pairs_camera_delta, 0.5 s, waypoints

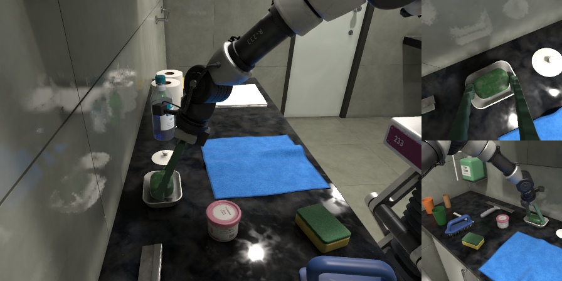R -110 96 695, -41 79 45, 8 -46 88, 83. Camera 461, 2 -87 -49

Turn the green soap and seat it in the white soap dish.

position x=+0 y=+4 z=+2 grip=-6
